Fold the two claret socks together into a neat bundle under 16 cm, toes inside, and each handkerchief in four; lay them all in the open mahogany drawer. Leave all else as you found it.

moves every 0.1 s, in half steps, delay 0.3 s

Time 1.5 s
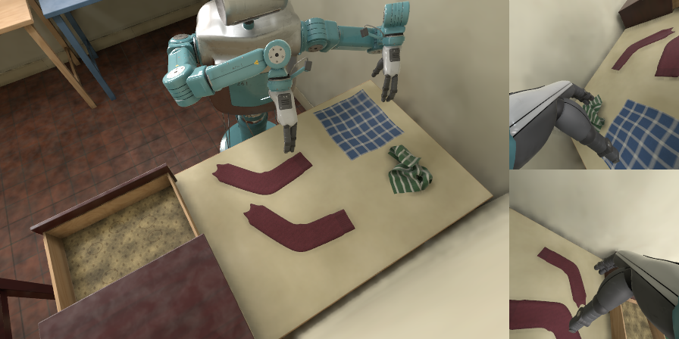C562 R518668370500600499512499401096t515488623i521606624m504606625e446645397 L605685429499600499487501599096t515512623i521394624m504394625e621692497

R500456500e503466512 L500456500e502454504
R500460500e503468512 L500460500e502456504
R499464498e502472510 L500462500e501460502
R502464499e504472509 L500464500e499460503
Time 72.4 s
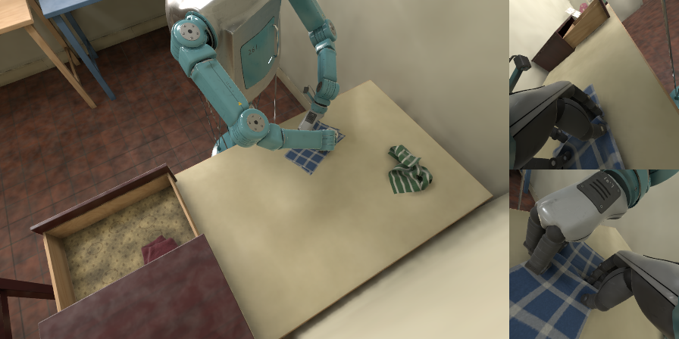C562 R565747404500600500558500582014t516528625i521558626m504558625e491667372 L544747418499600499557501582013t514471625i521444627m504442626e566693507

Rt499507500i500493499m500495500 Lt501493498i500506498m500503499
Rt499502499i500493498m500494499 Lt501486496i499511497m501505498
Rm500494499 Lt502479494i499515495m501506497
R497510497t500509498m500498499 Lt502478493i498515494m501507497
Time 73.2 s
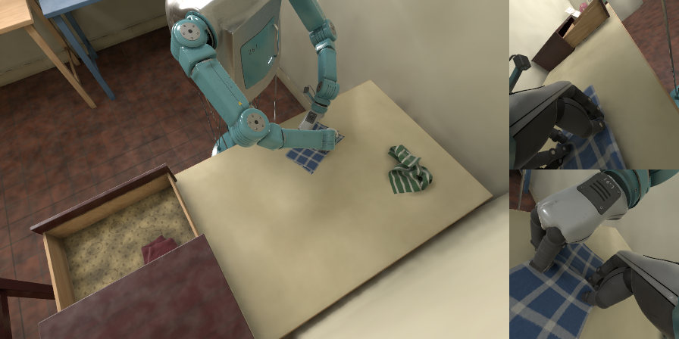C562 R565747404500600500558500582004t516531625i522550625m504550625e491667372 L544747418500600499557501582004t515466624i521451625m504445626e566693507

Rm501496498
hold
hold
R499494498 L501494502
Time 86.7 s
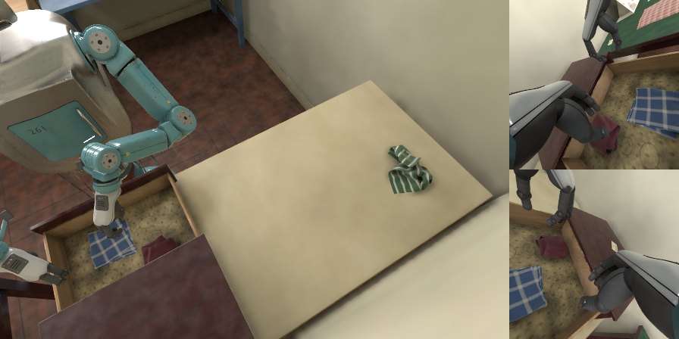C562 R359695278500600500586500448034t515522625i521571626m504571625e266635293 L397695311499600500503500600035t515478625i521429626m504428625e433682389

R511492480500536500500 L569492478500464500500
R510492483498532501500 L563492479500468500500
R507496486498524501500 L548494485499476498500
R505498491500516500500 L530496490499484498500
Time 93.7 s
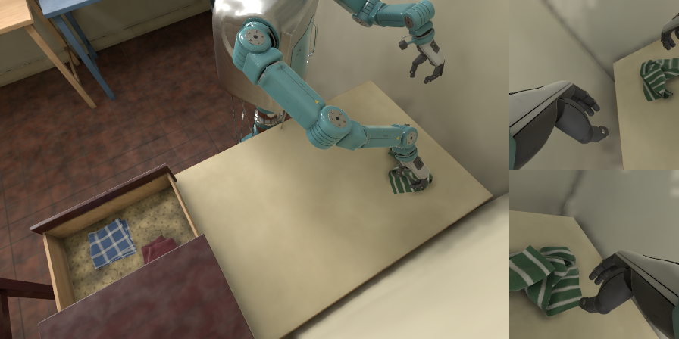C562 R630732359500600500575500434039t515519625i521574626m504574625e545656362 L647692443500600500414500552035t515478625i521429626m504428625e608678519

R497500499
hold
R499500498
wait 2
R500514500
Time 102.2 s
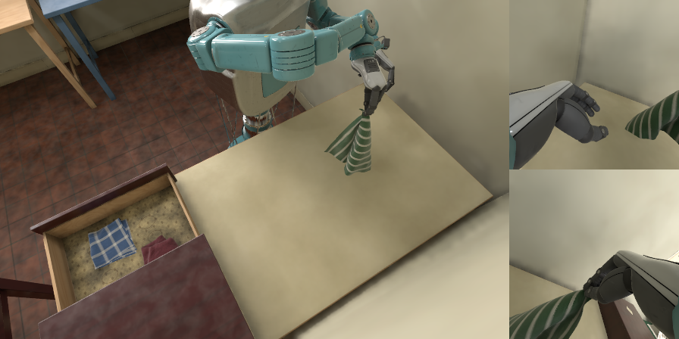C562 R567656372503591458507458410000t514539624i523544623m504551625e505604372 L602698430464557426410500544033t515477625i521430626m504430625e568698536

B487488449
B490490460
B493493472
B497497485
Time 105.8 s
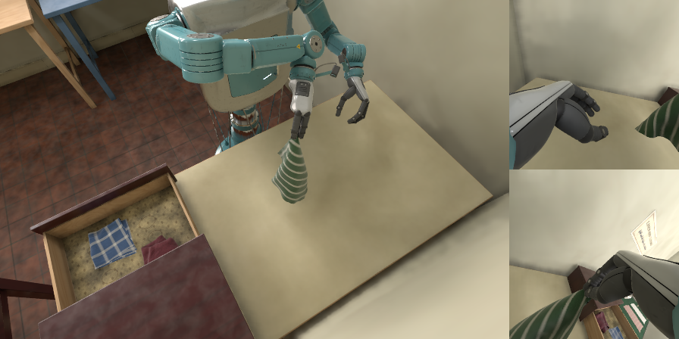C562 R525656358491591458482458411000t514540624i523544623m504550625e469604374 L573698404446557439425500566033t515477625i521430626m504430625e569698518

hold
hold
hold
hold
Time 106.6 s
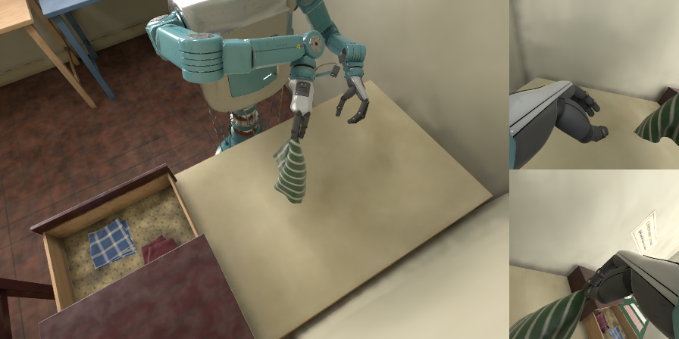C562 R525656358491591458482458411000t514540624i523544623m504550625e469604374 L573698404446557439425500566033t515477625i521430626m504430625e569698518

hold
hold
hold
hold
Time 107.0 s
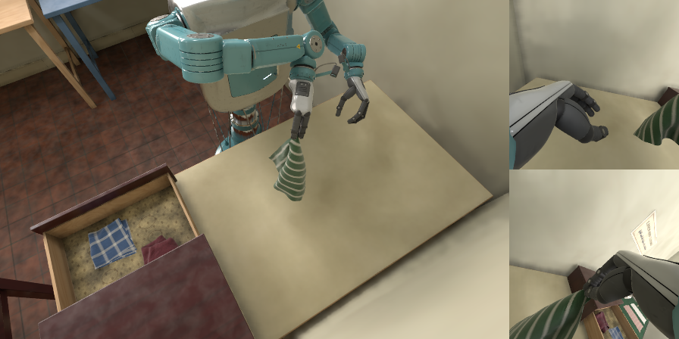C562 R525656358491591458482458411000t514540624i523544623m504550625e469604374 L573698404446557439425500566033t515477625i521430626m504430625e569698518

hold
hold
hold
hold
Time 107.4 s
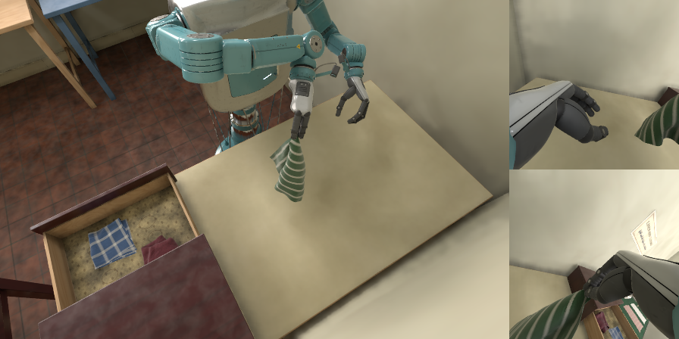C562 R525656358491591458482458411000t514540624i523544623m504550625e469604374 L573698404446557439425500566033t515477625i521430626m504430625e569698518

hold
hold
hold
hold
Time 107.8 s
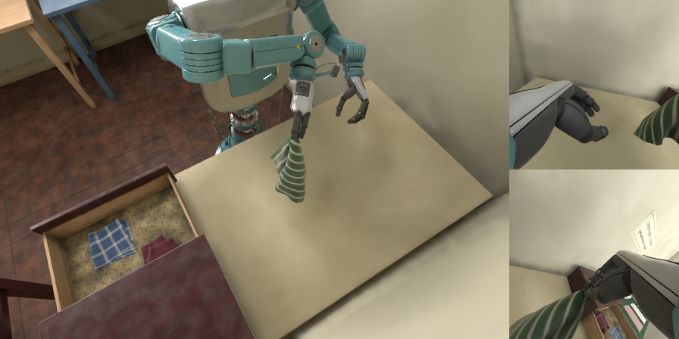C562 R525656358491591458482458411000t514540624i523544623m504550625e469604374 L573698404446557439425500566033t515477625i521430626m504430625e569698518

hold
hold
hold
hold
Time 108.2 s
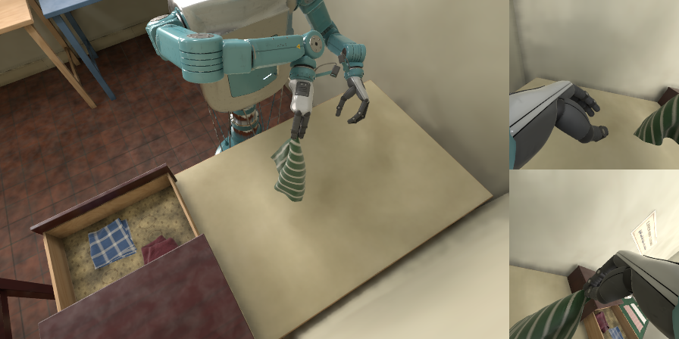C562 R525656358491591458482458411000t514540624i523544623m504550625e469604374 L573698404446557439425500566033t515477625i521430626m504430625e569698518

Le526482511
Le554458521
Le568444524
Le568440520
Le564438513
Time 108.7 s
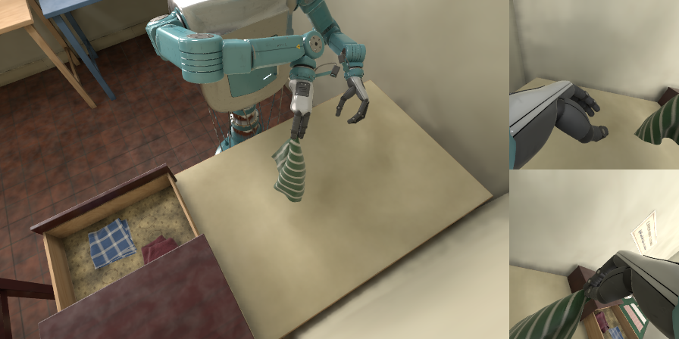C562 R525656358491591458482458411000t514540624i523544623m504550625e469604374 L573698404446557439425500566033t515477625i521430626m504430625e575694520

Le559438506
Le553440502
Le547444498
Le543446493
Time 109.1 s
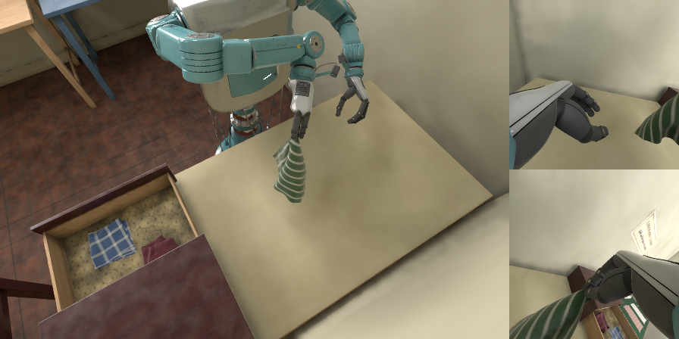C562 R525656358491591458482457411000t514540624i523544623m504550625e469604374 L573698404446557439425500566033t515477625i521430626m504430625e588681522

Le537448491
Le534450488
Le530454488
Le525458488
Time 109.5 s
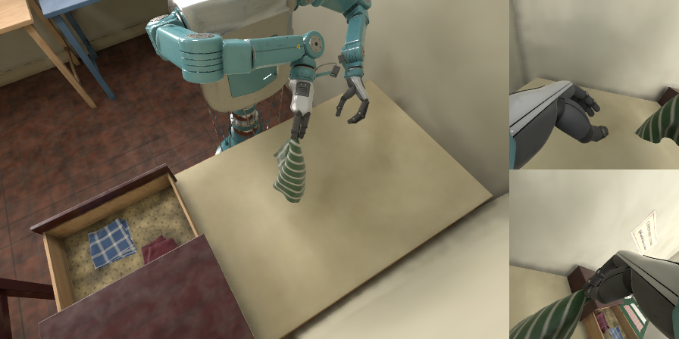C562 R525656358491591458482457411000t514540624i523544623m504550625e469604374 L573698404446557439425500566033t515477625i521430626m504430625e597669521

Le523462486
Le521464487
Le516468487
Le514470488
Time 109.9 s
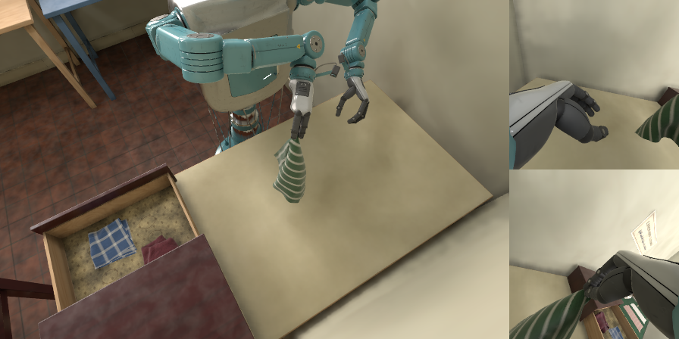C562 R525656358491591458482457411000t514540624i523544623m504550625e469604374 L573698404446557439425500566033t515477625i521430626m504430625e603660519

R499500498500502500500 L495500498500498500500
R500498494500508500500 L484502492498496501500e503510486
R501496487500514500500e511494511 L466504481498492501500e495542476
R501494480500524500500e518488518 L448502467496484502500e481582458
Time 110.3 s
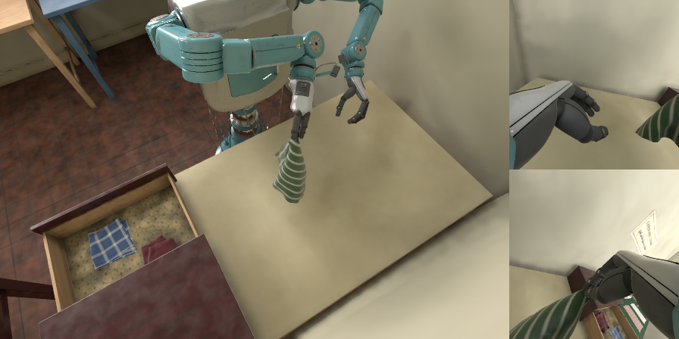C562 R525656358491590458481457412000t514540624i523544623m504550625e469604374 L573698404446557438424500566033t515477625i521430626m504430625e606655516

R500492474500532500500e525488524 L429502458495480504500e464610443
R501492470500536500500e530490527 L420504453495476504500e447624429
R500492468500536500500e531494528 L418504451494476502500e428622419
R500492468500536500500e534498530 L418504451494476502500e412612417
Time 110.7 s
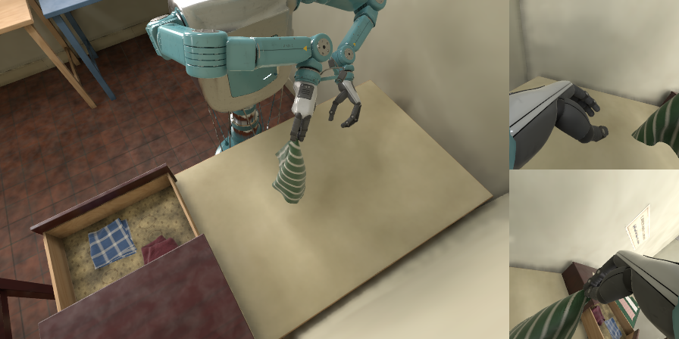C562 R524655353483591461464458417000t514540624i523544623m504550625e473603377 L561698397453554430417500556032t515477625i521430626m504430625e602670508

R498490468500536500500e536504531 L417506450493476503500e399598416
R498490468498536501500e540510534 L417506450493476503500e391582417
R498492468498536501500e543518536 L418504451495476504500e388562422
R500492468500534500500e546526538 L421504454495478504500e391544428
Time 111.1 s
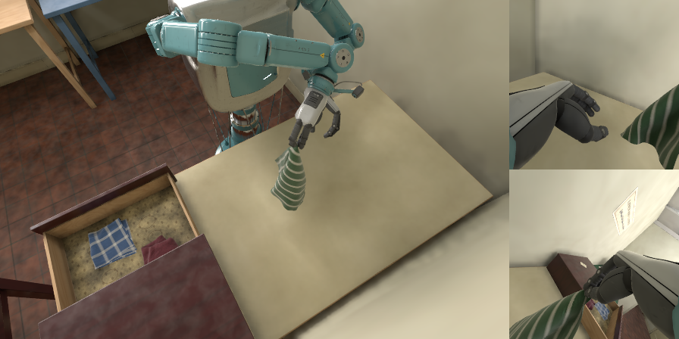C562 R524653347474591467446458427000t514540624i523544623m504550625e480603384 L546699387464550422410501543032t515477625i521430626m504430625e584694491

R499494472499530498500e542532535 L432504461494480502500e408528443
R501494480497520499500e533530528 L452502472496486502500e441512455
R501494491497512499500e520520518 L472498483496492502500e475500469
L489500494
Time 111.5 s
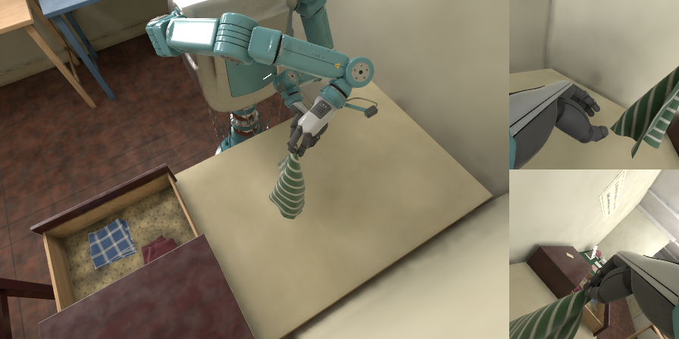C562 R523652341466591475428458445000t514540624i523544624m504550625e489608391 L529700377478546414403500525032t515477625i521430626m504430625e562704476

R502498499500500500500
hold
hold
hold
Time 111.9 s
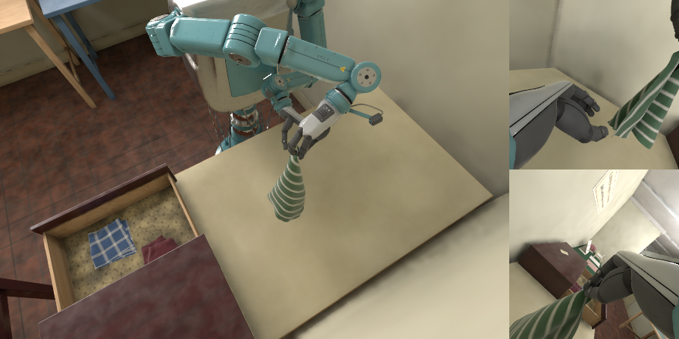C562 R523651340465591476426458447000t514540624i523544624m504550625e492611393 L526700375479545413403500523032t515477625i521430626m504430625e558704472

hold
hold
hold
hold
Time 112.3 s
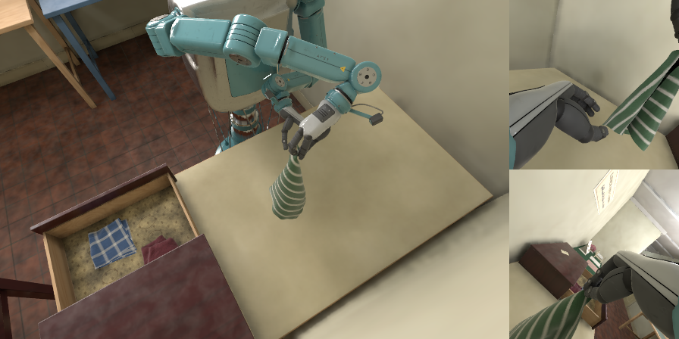C562 R523651340465591475426458447000t514540624i523544624m504550625e492611393 L526700375479545413403500523032t515477625i521430626m504430625e558704472

hold
hold
hold
hold
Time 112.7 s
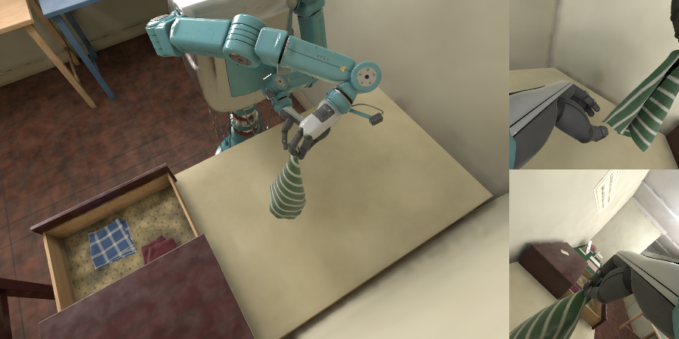C562 R523651340465591475426458447000t514540624i523544624m504550625e492611393 L526700375479545413403500523032t515477625i521430626m504430625e558704472

hold
hold
hold
hold
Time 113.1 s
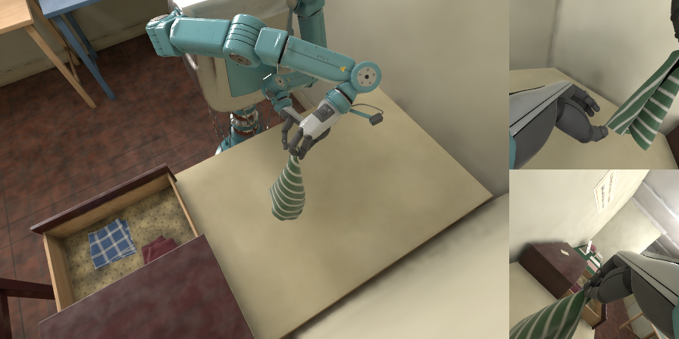C562 R523651340465591475426458447000t514540624i523544624m504550625e492611393 L526700375479545413403500523032t515477625i521430626m504430625e558704472

hold
hold
hold
hold
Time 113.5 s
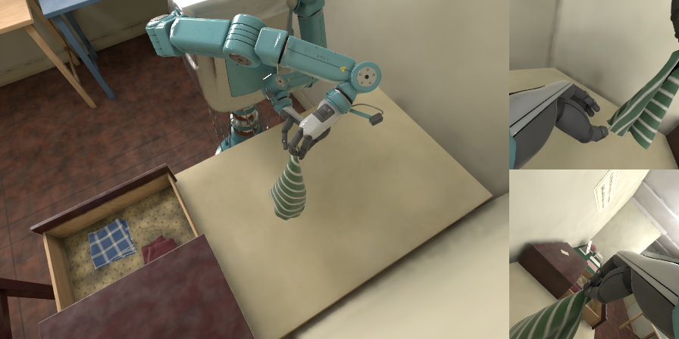C562 R523651340465591475426458447000t514540624i523544624m504550625e492611393 L526700375479545413403500523032t515477625i521430626m504430625e558704472

hold
hold
hold
hold
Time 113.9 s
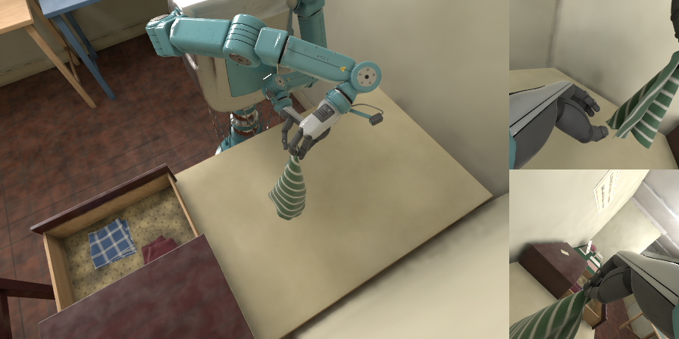C562 R523651340465591475426458447000t514540624i523544624m504550625e492611393 L526700375479545413403500523032t515477625i521430626m504430625e558704472

hold
hold
hold
hold
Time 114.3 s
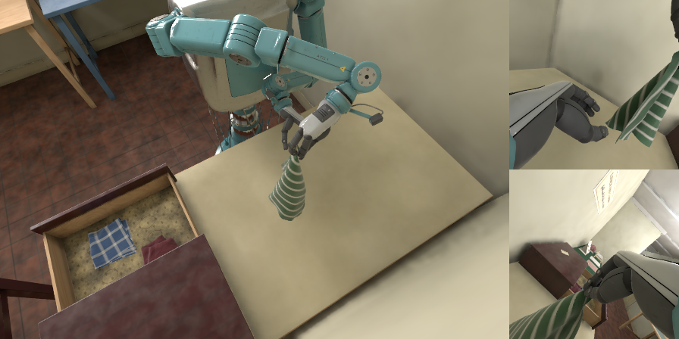C562 R523651340465591475426458447000t514540624i523544624m504550625e492611393 L526700375479545413403500523032t515477625i521430626m504430625e558704472

hold
hold
hold
hold
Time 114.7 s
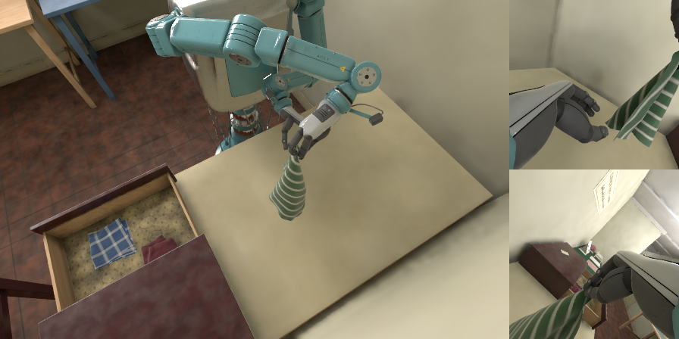C562 R523651340465591475426458447000t514540624i523544624m504550625e492611393 L526700375479545413403500523032t515477625i521430626m504430625e558704472

hold
hold
hold
hold
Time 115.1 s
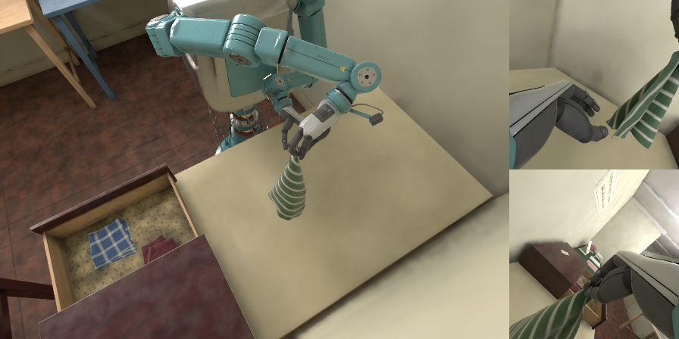C562 R523651340465591475426458447000t514540624i523544624m504550625e492611393 L526700375479545413403500523032t515477625i521430626m504430625e558704472

hold
hold
hold
hold
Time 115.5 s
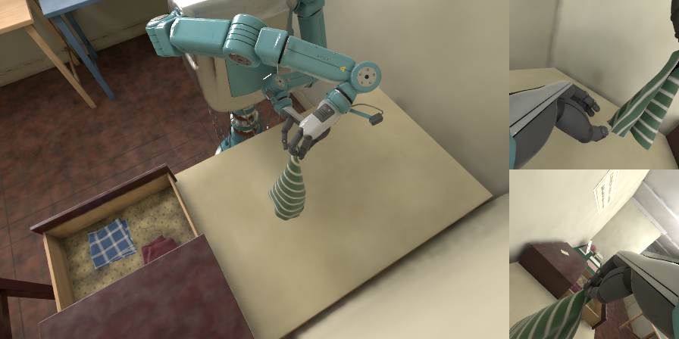C562 R523651340465591475426458447000t514540624i523544624m504550625e492611393 L526700375479545413403500523032t515477625i521430626m504430625e558704472

hold
hold
hold
hold
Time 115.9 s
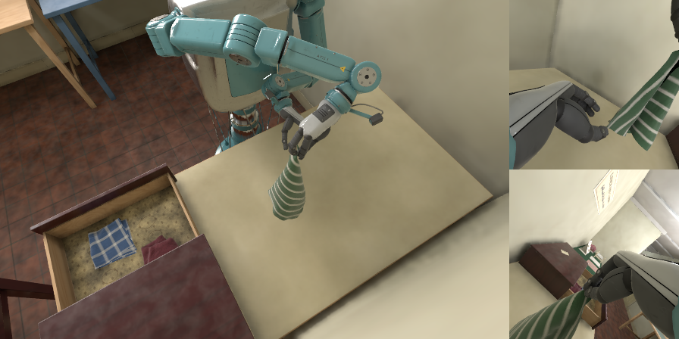C562 R523651340465591475426458447000t514540624i523544624m504550625e492611393 L526700375479545413403500523032t515477625i521430626m504430625e558704472

hold
hold
hold
hold
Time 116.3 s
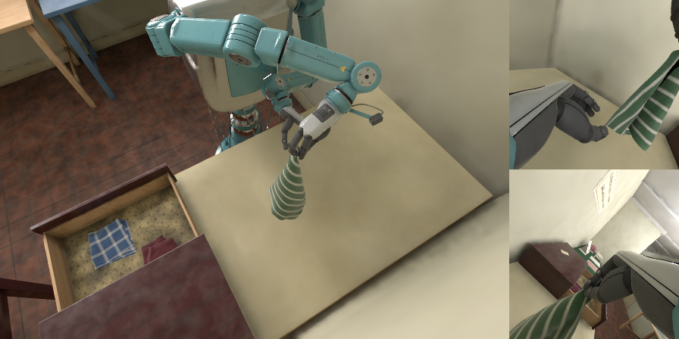C562 R523651340465591475426458447000t514540624i523544624m504550625e492611393 L526700375479545413403500523032t515477625i521430626m504430625e558704472

hold
hold
L499502498t500502500i500498500m500498500
L500502496t500508500i500492500m500492500
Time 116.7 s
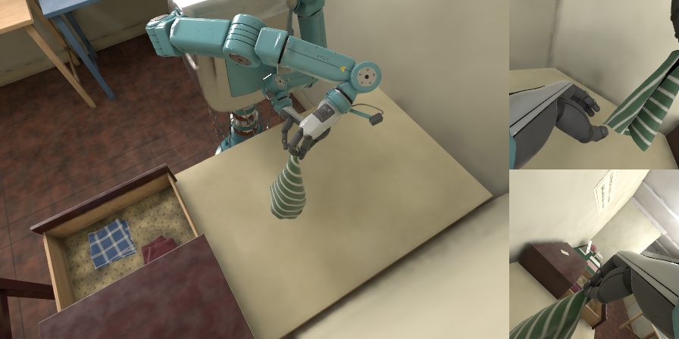C562 R523651340465591475426458447000t514540624i523544624m504550625e492611393 L526700375479545413403500523032t515477625i521430626m504430625e558704472

L500502494t500509500i500490500m500490500
L499504492
L498504490t500504500
L497504488
L498508484
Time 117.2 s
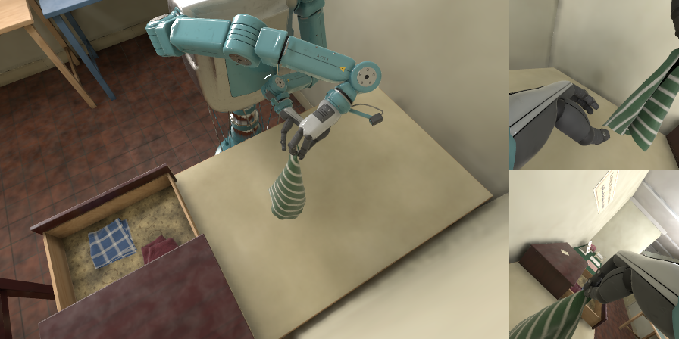C562 R523651340465591475426458447000t514540624i523544624m504550625e492611393 L526700374479545413403500523050t515485625i521421626m504421625e558704471

L498510479
L498512473
L496514469
L495516467
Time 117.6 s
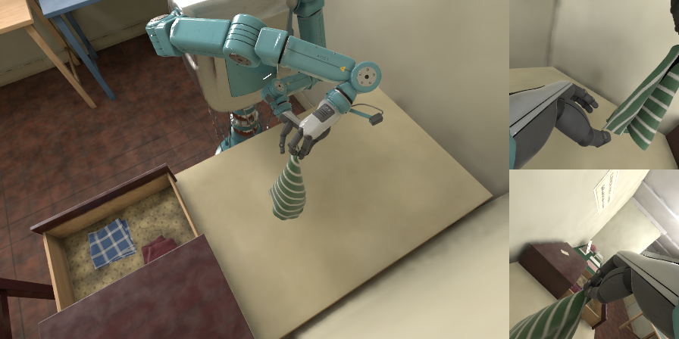C562 R523651340465591475426458447000t514540624i523544624m504550625e492611393 L526702370479545413403500523052t515487625i521420626m504420625e557704469

L496514469
L497510477e497494482
L497506488
L500504494
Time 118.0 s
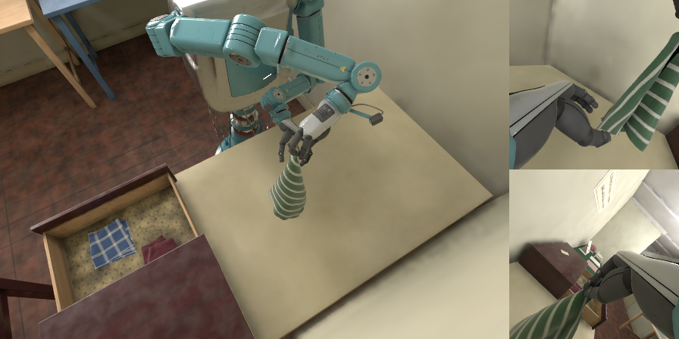C562 R523651340465591475426458447000t514540624i523544624m504550625e492611393 L525705363479545413403500523052t515487625i521420626m504420625e554703465

hold
L500500500
hold
hold
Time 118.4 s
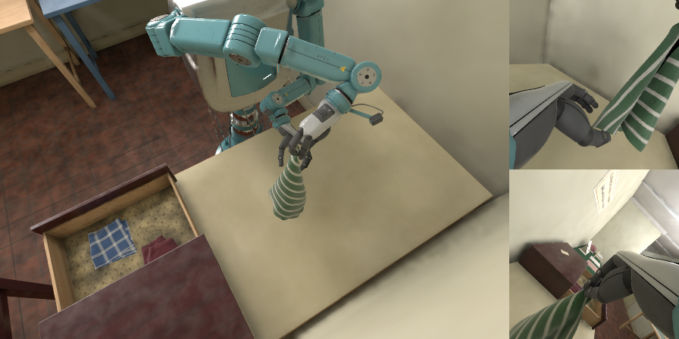C562 R523651340465591475426458447000t514540624i523544624m504550625e492611393 L525706362479545413403500523052t515487625i521420626m504420625e554703464

Lt500496500i500503500m500503500
Lt500494500i500506500m500505500
Lm500505500
Lt500495500i500506500m500505500
Lt500495500i500507500m500505500
Li500507500m500505500
Lt500495500i500507500m500505500
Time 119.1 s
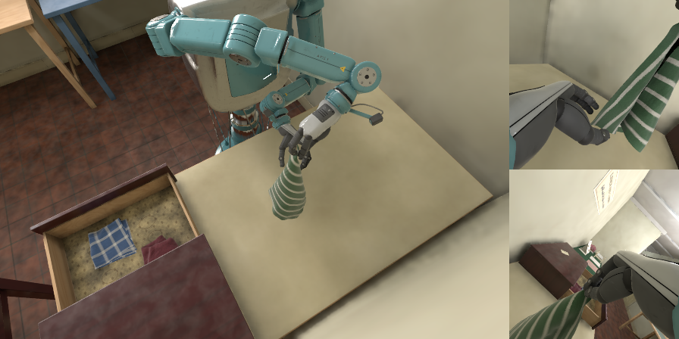C562 R523651340465591475426458447000t514540624i523544624m504550625e492611393 L525706362479545413403500523042t515481625i521425626m504424625e554703464

Lt500495500i500507500m500505500
Lt500495500i500507500m500505500
Lt500495500i500507500m500505500
Lt500494500i500507500m500505500
